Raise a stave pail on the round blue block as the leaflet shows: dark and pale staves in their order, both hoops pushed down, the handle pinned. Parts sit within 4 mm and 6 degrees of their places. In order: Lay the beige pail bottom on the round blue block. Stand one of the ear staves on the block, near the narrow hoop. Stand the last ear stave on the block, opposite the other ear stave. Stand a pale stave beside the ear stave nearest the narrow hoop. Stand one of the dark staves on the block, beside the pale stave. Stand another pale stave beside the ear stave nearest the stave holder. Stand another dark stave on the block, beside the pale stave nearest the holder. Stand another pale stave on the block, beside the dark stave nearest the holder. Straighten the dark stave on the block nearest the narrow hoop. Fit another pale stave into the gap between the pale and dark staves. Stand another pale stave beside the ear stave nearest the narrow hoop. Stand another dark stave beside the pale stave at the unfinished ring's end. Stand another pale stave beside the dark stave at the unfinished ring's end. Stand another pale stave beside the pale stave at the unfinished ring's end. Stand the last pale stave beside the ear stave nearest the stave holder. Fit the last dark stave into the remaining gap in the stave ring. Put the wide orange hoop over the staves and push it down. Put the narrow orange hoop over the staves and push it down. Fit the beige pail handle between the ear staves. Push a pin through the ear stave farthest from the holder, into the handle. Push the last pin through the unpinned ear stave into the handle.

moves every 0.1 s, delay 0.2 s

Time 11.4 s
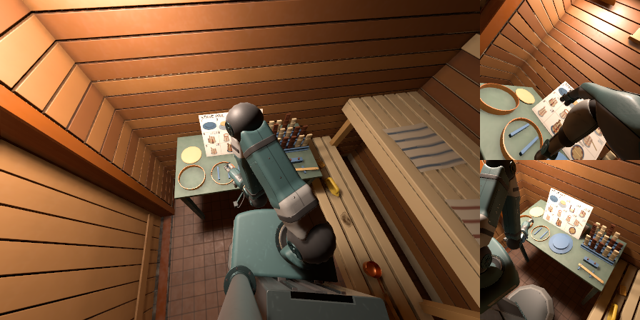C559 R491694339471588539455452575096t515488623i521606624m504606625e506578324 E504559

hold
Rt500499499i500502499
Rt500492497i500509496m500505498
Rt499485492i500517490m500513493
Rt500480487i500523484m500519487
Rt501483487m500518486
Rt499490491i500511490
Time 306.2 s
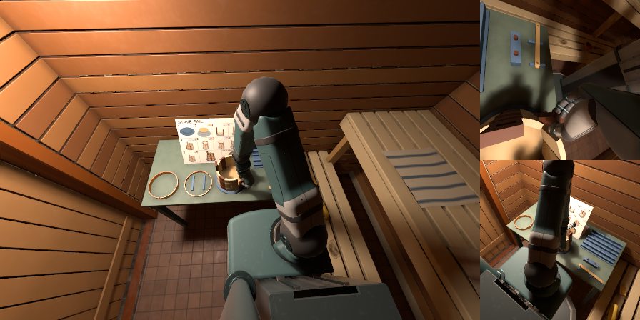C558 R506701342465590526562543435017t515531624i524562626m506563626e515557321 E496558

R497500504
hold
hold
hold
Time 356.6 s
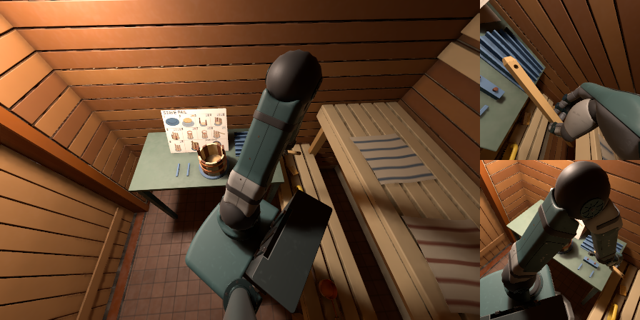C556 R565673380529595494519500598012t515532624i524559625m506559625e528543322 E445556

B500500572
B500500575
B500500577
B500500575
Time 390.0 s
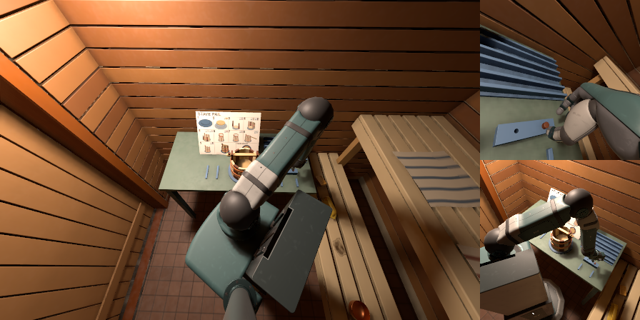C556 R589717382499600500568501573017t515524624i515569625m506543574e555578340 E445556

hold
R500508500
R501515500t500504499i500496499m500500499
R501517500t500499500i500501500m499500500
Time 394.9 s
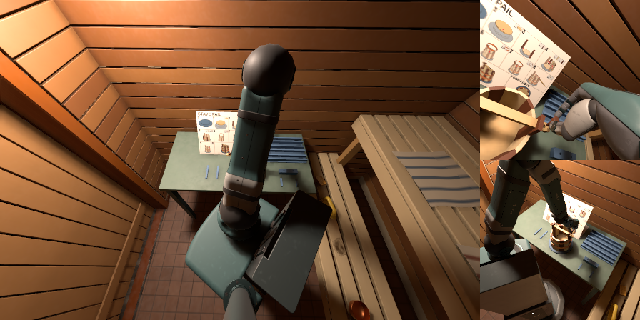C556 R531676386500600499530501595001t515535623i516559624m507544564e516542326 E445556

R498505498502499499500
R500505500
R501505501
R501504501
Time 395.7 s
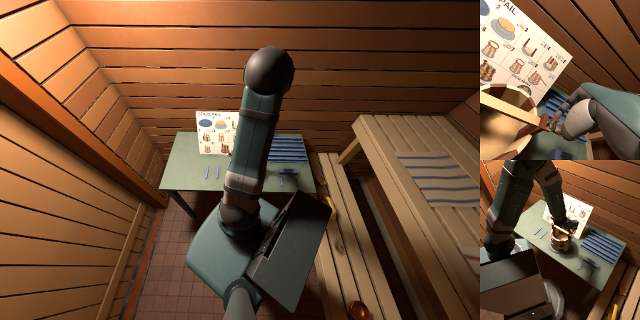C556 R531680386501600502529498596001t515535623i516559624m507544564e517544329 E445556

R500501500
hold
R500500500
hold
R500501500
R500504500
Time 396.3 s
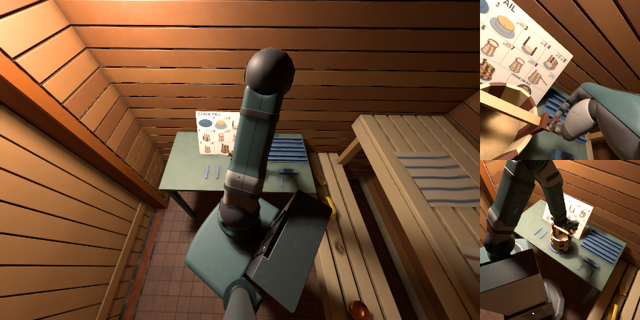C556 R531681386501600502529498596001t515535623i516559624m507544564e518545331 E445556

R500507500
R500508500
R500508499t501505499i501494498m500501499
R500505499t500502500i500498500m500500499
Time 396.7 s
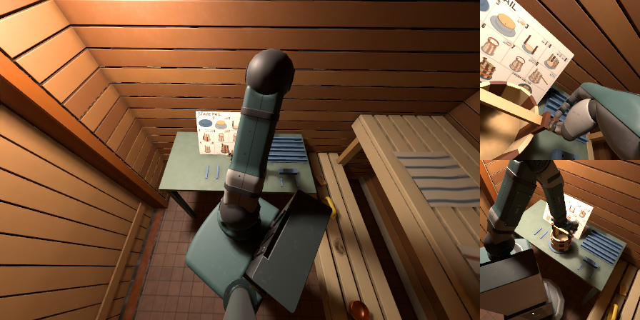C556 R531683386501600502529498596001t515535623i516559624m507544564e518546332 E445556

Rt500499500i500501500m500499500
Rt500497500i500503500m500499501
Rt501495500i500504500
hold
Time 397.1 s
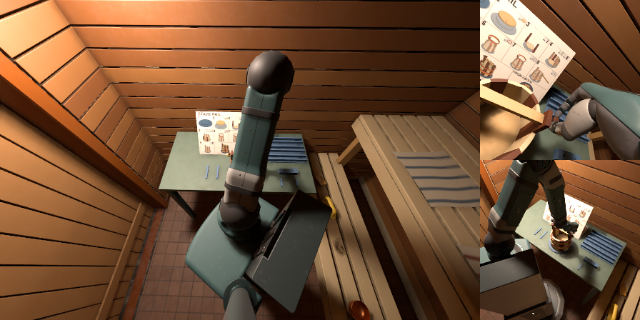C556 R531685386501600502529498596003t515534624i516560625m507544563e519548334 E445556

Rt501497500
Rt501498500
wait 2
R500499500
R500496500t501498500
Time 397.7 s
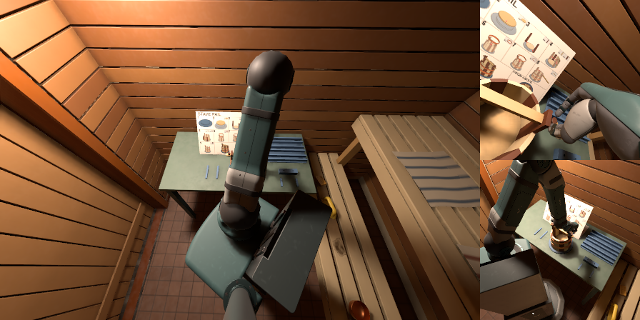C556 R531685386501600502529498596008t515530623i516563625m507544564e519548334 E445556

R500493500
R500492500t501499500
R500492500
R500495500500500500500t500500501i500502500m500500502
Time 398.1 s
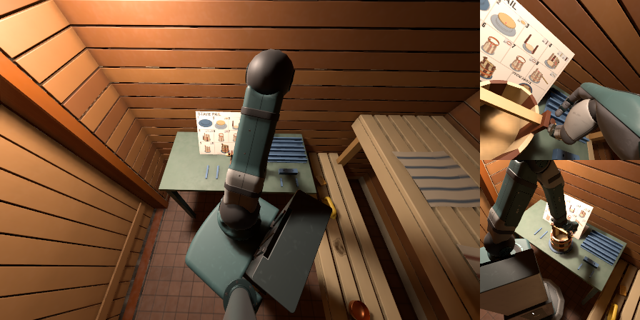C556 R531682386501600502529498596010t516529623i516563625m507544564e518546332 E445556

Rt499499501
Ri499503500m500499507
Rt499499500m499500505
R501500499t500499500
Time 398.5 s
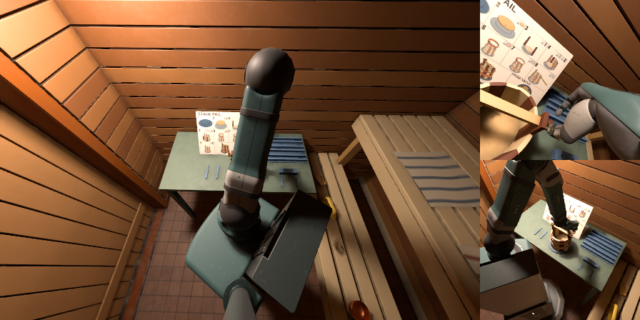C556 R531681386501600502529498596012t515528624i516565625m507544567e518545331 E445556

R507500495500502500500m500500502
R513500492499505501500m500500502
R515505490499506501500m500500502
R514511490499505501500m500500502
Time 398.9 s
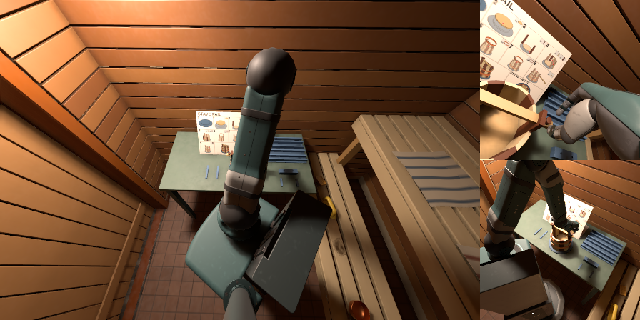C556 R533681384501600502531498595013t515527624i515567625m506543570e518545330 E445556

R508516494m500500502
R503519498m500500502
R498514500
R496507500500499500500
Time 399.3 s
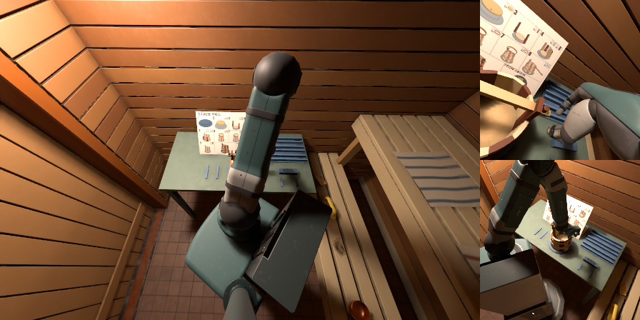C556 R537687381500600500537500593013t515527624i515567625m506543573e523549334 E445556

R496502499
R497501499500499500500
R498500500
hold
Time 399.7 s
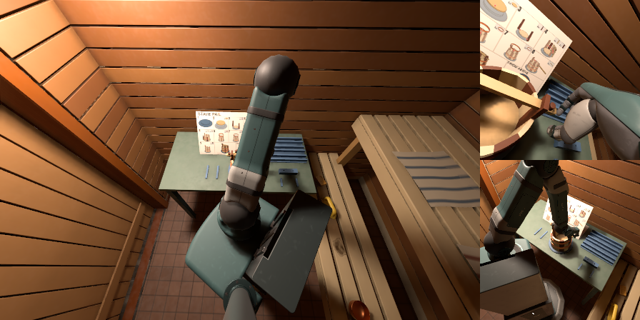C556 R536689381500600500536500593013t515527624i515567625m506543574e523550336 E445556

hold
R499500500
hold
R499500500
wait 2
R504498500500501500500
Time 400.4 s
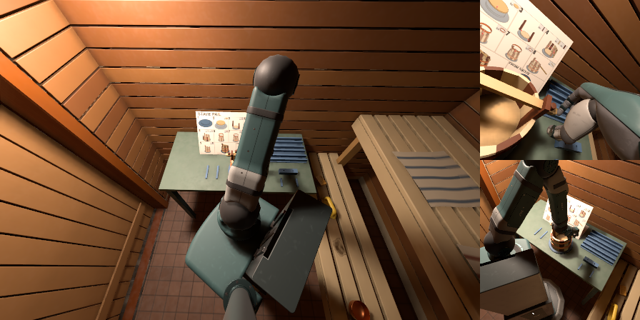C556 R535689381500600500535500594013t515527624i515567625m506543574e523550336 E445556

R508495500
R507486500500501500500
R504477500500501500500t500493500i500507500
R497478499500499500500t500486500i500513500
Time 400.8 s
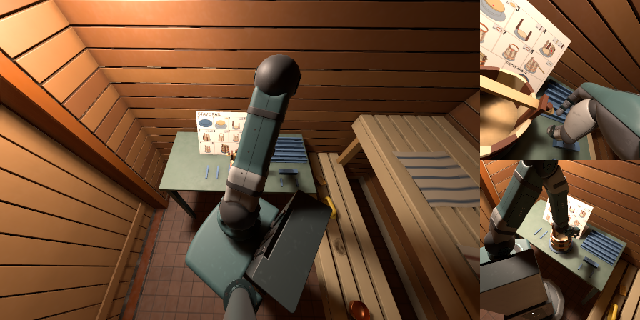C556 R537688381500600500536500593013t515527624i515567625m506543574e523550335 E445556

R492483497499498500500t500494500i500506500
R493487491494496500500t500486500i500513500
R496487482490494499500t500485500i500514500
R498483471486492499500t500486500
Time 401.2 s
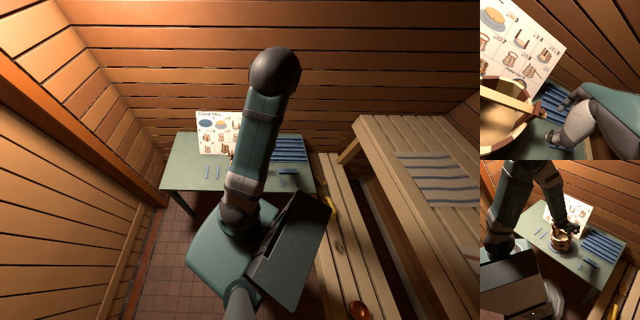C556 R536679380500600498535501594027t515518624i515576625m506543574e520543327 E445556

R499480464482490500500
R499480462481489501500
R500481465482489502500
R501486474487492502500
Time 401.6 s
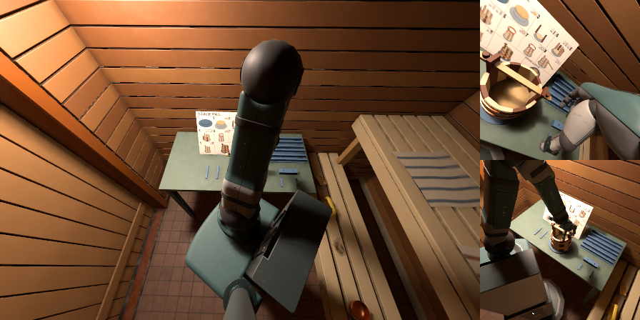C556 R535670364504596473520525595049t515503624i515590625m506543574e515535311 E445556

R501491484492495501500
R501495492495498501500
hold
hold
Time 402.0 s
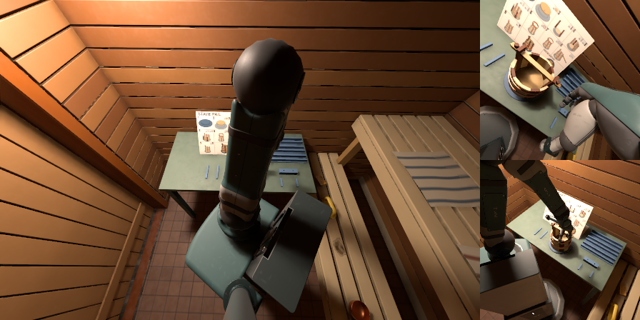C556 R535666356505592461512538592049t515503624i515591625m506543574e513533305 E445556

R500501500500500500500
hold
R500500500
hold
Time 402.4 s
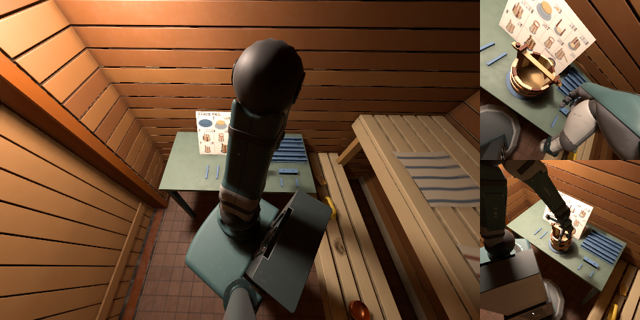C556 R535666355504592460512539591049t515503624i515591625m506543574e513533305 E445556

hold
hold
hold
hold
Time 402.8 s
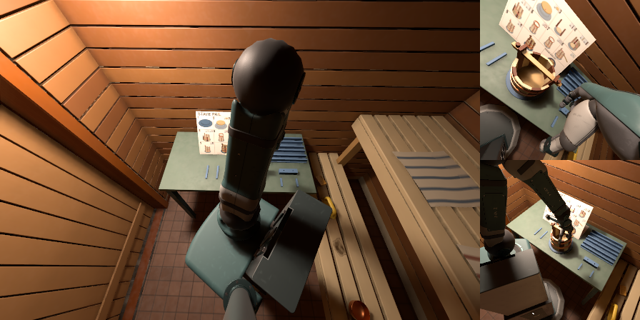C556 R535666355504592460512539591049t515503624i515591625m506543574e513533305 E445556

hold
hold
hold
hold
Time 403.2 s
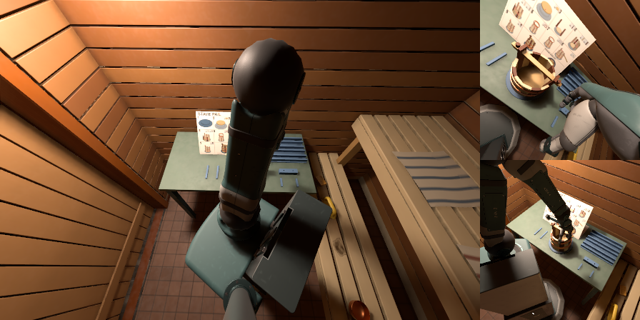C556 R535666355504592460512539591049t515503624i515591625m506543574e513533305 E445556

done
